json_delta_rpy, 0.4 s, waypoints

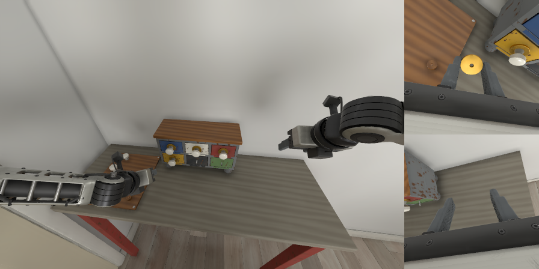R 471 -216 236, 56 2 -83, 5 -100 0, 62. L 417 273 71, 73 4 -69, 27 -93 23, 36. Base. Camera 125 14 527, 78 12 -62, 16 -99 0

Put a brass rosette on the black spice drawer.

{"right": {"position": {"x": 0.1, "y": -0.1, "z": 0.0}}, "left": {"position": {"x": 19.2, "y": -108.0, "z": 4.2}, "rotation": {"roll": 0.6, "pitch": -26.5, "yaw": -0.2}, "grip": 0.25}}
